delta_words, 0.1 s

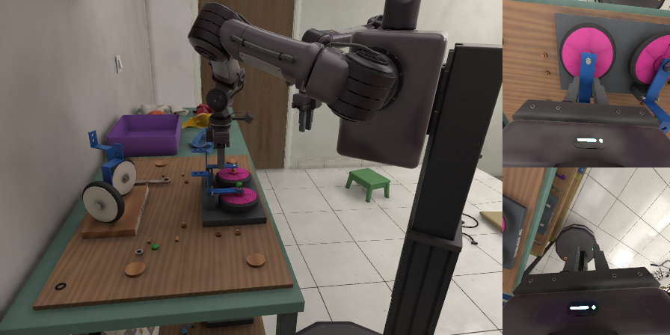R 198 347 1158, 0 100 0, 71 0 70, 26. L -87 426 1004, 0 100 0, 14 0 -99, 24. Base. Camera 531, 1 40 92, 100 -2 0

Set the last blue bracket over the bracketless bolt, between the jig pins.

R right 0 L down 9 cw 1 open 15 B500500500
